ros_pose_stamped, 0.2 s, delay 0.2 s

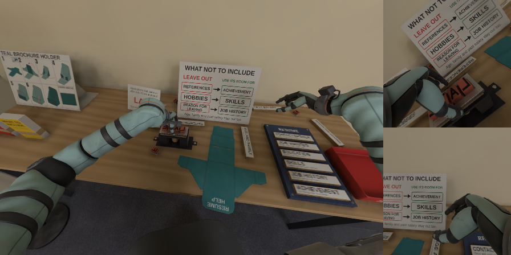R 469 -432 1038, 40 58 -71, 82 -57 -1, 27, tips 13 12 104, 13 66 106, 5 37 62. L 539 -31 905, -5 -17 -98, -95 30 0, 37, tips 13 -5 104, 12 -73 105, 5 -37 60. Base. Camera 153 -19 1344, 64 -15 -75, -19 -98 3
right_pose: {position: {x: 0.4686, y: -0.4322, z: 1.0380}, orientation: {x: -0.818, y: -0.429, z: -0.337, w: 0.181}}
right_gripper: {position: 0.0267}
right_thumb: {thumb_x: 0.0127, thumb_y: 0.0124, thumb_z: 0.1042}
right_index: {index_x: 0.0129, index_y: 0.0664, index_z: 0.1055}
right_middle: {middle_x: 0.0053, middle_y: 0.0370, middle_z: 0.0619}
left_pose: {position: {x: 0.5390, y: -0.0312, z: 0.9053}, orientation: {x: 0.589, y: -0.803, z: 0.052, w: 0.071}}
left_gripper: {position: 0.0371}
left_thumb: {thumb_x: 0.0125, thumb_y: -0.0055, thumb_z: 0.1043}
left_index: {index_x: 0.0124, index_y: -0.0730, index_z: 0.1054}
left_middle: {middle_x: 0.0052, middle_y: -0.0373, middle_z: 0.0596}
base: {forward: 0.0000, left: 0.0000, turn_left: 0.000}

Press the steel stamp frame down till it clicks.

right_pose: {position: {x: 0.4686, y: -0.4321, z: 1.0380}, orientation: {x: -0.818, y: -0.429, z: -0.337, w: 0.181}}
right_gripper: {position: 0.0271}
right_thumb: {thumb_x: 0.0128, thumb_y: 0.0123, thumb_z: 0.1042}
right_index: {index_x: 0.0129, index_y: 0.0669, index_z: 0.1055}
right_middle: {middle_x: 0.0053, middle_y: 0.0370, middle_z: 0.0620}
left_pose: {position: {x: 0.5391, y: -0.0326, z: 0.9081}, orientation: {x: 0.589, y: -0.804, z: 0.052, w: 0.071}}
left_gripper: {position: 0.0320}
left_thumb: {thumb_x: 0.0125, thumb_y: -0.0100, thumb_z: 0.1043}
left_index: {index_x: 0.0124, index_y: -0.0690, index_z: 0.1054}
left_middle: {middle_x: 0.0052, middle_y: -0.0367, middle_z: 0.0622}
